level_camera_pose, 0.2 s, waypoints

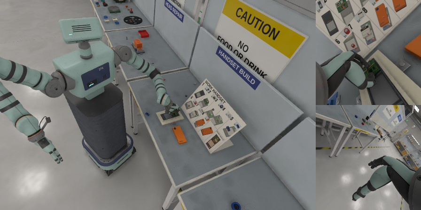R -435 833 378, 0 100 0, 74 0 -67, 81, tips 13 -10 103, 18 89 104, 3 90 105. L 203 1018 810, 5 100 -5, -92 2 -38, 10, tips 14 -23 91, 15 -54 92, 5 -37 57. Base. Camera 1041, 6 75 66, 100 -8 0
R391708344500600500574500433081t500500500i500500500m500500500 L551754453505600495408502462010t500500500i500500500m500500500 B500500500

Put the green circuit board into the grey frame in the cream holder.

R391708344500600500574500432081 L551756453503600495407501463000t500498499i500503499
